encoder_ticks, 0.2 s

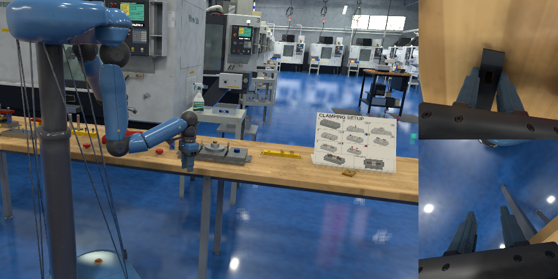R joints 10 -5 119 0 -114 -10, 386 -272 59, 0 0 -100, 0 100 0, 38. L joints 53 36 53 0 -89 80, 415 663 13, 0 0 -100, -73 -69 0, 30. Torso joints 746. Base. Camera -357 -1526 600, 54 80 -27, 83 -55 5
2167,1993,3404,2047,749,1931,38,2653,2455,2657,2047,1030,2960,30,746,0,0,2048

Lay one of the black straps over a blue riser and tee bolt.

2168,1993,3404,2048,749,1930,38,2647,2442,2705,2047,995,2965,19,746,0,0,2048
